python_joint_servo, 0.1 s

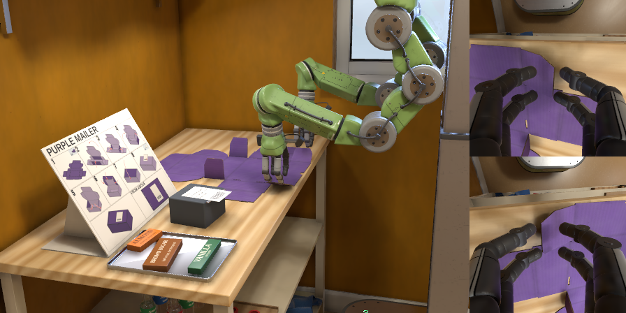R joints 11 -38 67 79 138 143 29, 385 -197 53, 0 24 -97, 2 97 24, 28, tips 19 -22 147, 18 22 146, -18 22 147, -18 -16 145. L joints 3 -32 57 86 135 147 31, 391 157 55, -1 -24 -97, 2 97 -24, 28, tips 18 22 146, 18 -22 147, -18 -21 147, -18 16 145. Torso joints 712. Base. Camera -41 1767 656, 31 -90 -31, -95 -32 -4
right.servo_j([0.190, -0.665, 1.171, 1.385, 2.409, 2.497, 0.500])
right.gripper.move(0.028)
right.move_thumb(0.019, -0.022, 0.147)
right.move_index(0.018, 0.022, 0.146)
right.move_middle(-0.018, 0.022, 0.147)
right.move_ring(-0.018, -0.016, 0.145)
left.servo_j([0.059, -0.556, 1.003, 1.505, 2.358, 2.572, 0.546])
left.gripper.move(0.028)
left.move_thumb(0.018, 0.022, 0.146)
left.move_index(0.018, -0.022, 0.147)
left.move_middle(-0.018, -0.021, 0.147)
left.move_ring(-0.018, 0.016, 0.145)
torso.move(0.712)
base.move(0.000, 0.000, 0.000)

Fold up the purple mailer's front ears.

right.servo_j([0.281, -0.633, 1.112, 1.334, 2.557, 2.409, 0.487])
right.gripper.move(0.029)
right.move_thumb(0.019, -0.021, 0.146)
right.move_ring(-0.018, -0.022, 0.146)
left.servo_j([0.147, -0.522, 0.918, 1.479, 2.524, 2.468, 0.551])
left.move_index(0.018, -0.021, 0.147)
left.move_middle(-0.018, -0.022, 0.147)
left.move_ring(-0.018, 0.022, 0.147)
torso.move(0.714)
